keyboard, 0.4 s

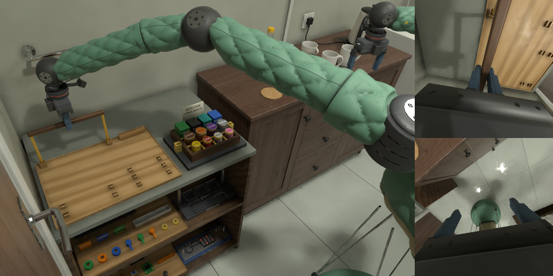R 625 591 1139, 0 100 0, 97 0 26, 110. L -470 712 897, 0 100 -1, 54 -1 -84, 16. Base. Camera 1609, 2 65 76, 100 -3 0

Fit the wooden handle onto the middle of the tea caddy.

L> d39 r69 w8 x15
